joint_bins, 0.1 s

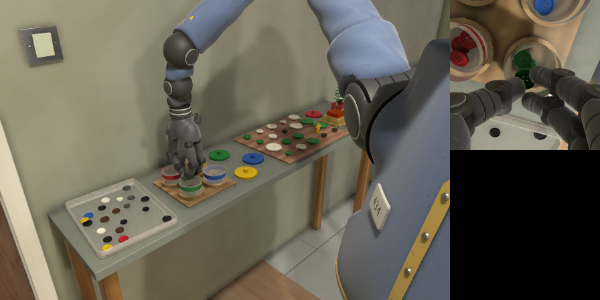R joints -9 128 -14 130 -47 15 -7, 479 -567 85, 0 0 -100, -77 64 0, 0, tips 0 -11 176, 15 14 179, -15 7 176. Torso joints 553. Base. Camera 387 376 612, -3 -90 -44, -100 4 -3

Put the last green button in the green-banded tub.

128 128 127 129 129 127 121 0 128 128 128 128 128 128 128 128 128 128 128 128 128
